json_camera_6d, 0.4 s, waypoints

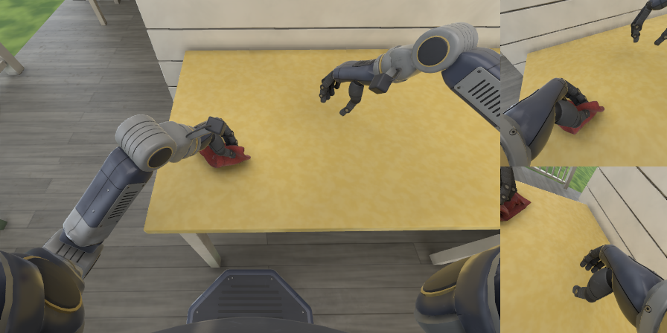R 215 -159 581, -5 48 87, -65 -68 34, 43, tips 15 18 125, 21 76 125, 4 76 126, -12 77 121, -28 78 109. L -43 -38 561, 48 48 74, -5 85 -52, 4, tips 13 -39 124, 21 -58 126, 4 -59 126, -13 -53 122, -27 -53 109. Base. Head 0 58. Camera 1312, 0 -53 -85
{"right": {"position": [0.215, -0.159, 0.581], "rotation": [-0.759, 0.551, -0.348, -0.650, -0.680, 0.340], "gripper": 0.043, "thumb": [0.015, 0.018, 0.125], "index": [0.021, 0.076, 0.125], "middle": [0.004, 0.076, 0.126], "ring": [-0.012, 0.077, 0.121], "little": [-0.028, 0.078, 0.109]}, "left": {"position": [-0.043, -0.038, 0.561], "rotation": [0.878, -0.210, -0.430, -0.050, 0.853, -0.519], "gripper": 0.004, "thumb": [0.013, -0.039, 0.124], "index": [0.021, -0.058, 0.126], "middle": [0.004, -0.059, 0.126], "ring": [-0.013, -0.053, 0.122], "little": [-0.027, -0.053, 0.109]}, "base": [0.000, 0.000, 0.000], "head": [0.000, 1.012]}

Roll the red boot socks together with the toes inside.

{"right": {"position": [0.215, -0.159, 0.581], "rotation": [-0.759, 0.551, -0.348, -0.650, -0.680, 0.340], "gripper": 0.044, "thumb": [0.015, 0.018, 0.125], "index": [0.021, 0.076, 0.125], "middle": [0.004, 0.076, 0.126], "ring": [-0.012, 0.077, 0.121], "little": [-0.028, 0.078, 0.109]}, "left": {"position": [-0.044, -0.035, 0.558], "rotation": [0.838, -0.245, -0.487, -0.058, 0.849, -0.526], "gripper": 0.000, "thumb": [0.021, -0.080, 0.099], "index": [0.020, -0.033, 0.114], "middle": [0.005, -0.045, 0.119], "ring": [-0.012, -0.051, 0.122], "little": [-0.027, -0.053, 0.109]}, "base": [0.000, 0.000, 0.000], "head": [-0.002, 1.011]}
